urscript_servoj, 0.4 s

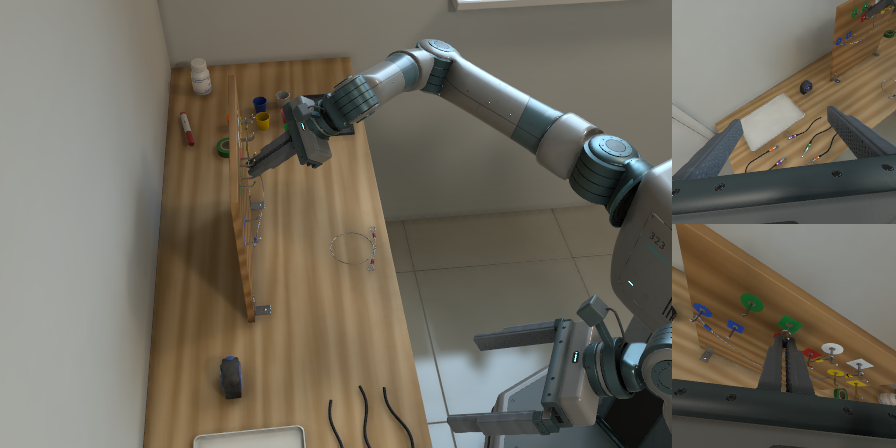R joints 98 80 -76 109 -124 83 30, 632 -625 310, 64 -39 -66, -21 -92 34, 6. L joints 92 31 -47 111 -99 84 23, 626 29 447, 52 -61 -60, -80 -60 -8, 128. Torso joints 611. Base. Camera 1034 350 1289, -35 -58 -74, -86 52 0
servoj([1.7018, 1.3976, -1.3347, 1.9049, -2.1597, 1.4526, 0.5269]) # right
rq_move(242) # right
servoj([1.6024, 0.5406, -0.8212, 1.9364, -1.7351, 1.4671, 0.3983]) # left
rq_move(0) # left
set_torso([0.611])
set_base([0.000, 0.000, 0.0000])

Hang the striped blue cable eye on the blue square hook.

servoj([1.7774, 1.3679, -1.3387, 1.8241, -2.0055, 1.5409, 0.4891]) # right
rq_move(255) # right
servoj([1.6051, 0.5395, -0.8205, 1.9348, -1.7335, 1.4687, 0.3985]) # left
set_torso([0.610])
